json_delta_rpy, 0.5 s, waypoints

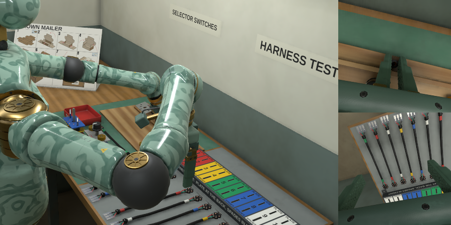R 380 -322 233, 0 0 -100, 0 100 0, 110. L 728 280 27, 53 2 -85, 4 -100 0, 12. Base. Camera -77 -1044 764, 47 78 -41, 87 -49 6

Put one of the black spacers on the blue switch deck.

{"right": {"position": {"x": 0.0, "y": -0.1, "z": 0.0}, "rotation": {"roll": -0.2, "pitch": 0.1, "yaw": 0.3}}, "left": {"position": {"x": -28.1, "y": 0.1, "z": 56.1}, "rotation": {"roll": 0.0, "pitch": -0.1, "yaw": 9.9}, "grip": 0.08}, "base": {"forward": -0.1, "left": 0.1, "turn_left": 0.0}}
